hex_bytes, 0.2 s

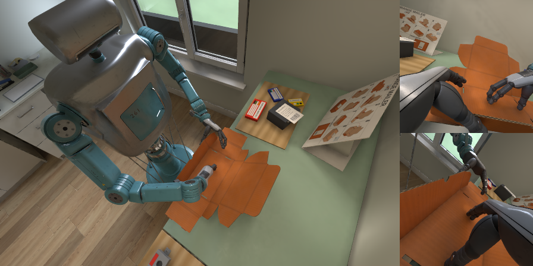R -94 863 287, -3 100 7, 55 -4 83, 96, tips 15 -13 122, 21 106 124, 5 105 125. L -57 822 446, -19 49 -85, -96 7 26, 96, tips 14 12 123, 21 -106 124, 4 -106 126. Base. Camera 1638, -12 84 53, 99 15 0

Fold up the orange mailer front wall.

80080080080080080000080181B8028008008007F580E7F985F70785D7666E57CF0008137FA7FE800800800800800800800800800
